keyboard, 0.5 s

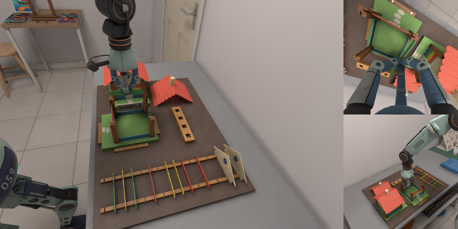R -124 364 477, 1 100 -2, -20 2 98, 0, tips 0 -7 146, 5 5 146, -5 4 146. Base. Camera 1320, 6 70 71, 100 -8 0

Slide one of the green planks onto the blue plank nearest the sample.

> f14 w12 q3 z30
